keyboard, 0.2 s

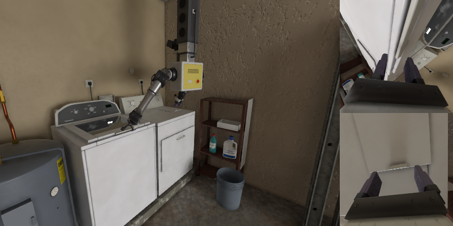R 98 393 2048, -33 91 27, 64 0 77, 80. L -304 408 1197, -34 66 67, -53 -72 44, 42. Base. Camera 1465, 0 24 97, 100 0 0

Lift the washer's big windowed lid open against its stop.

-
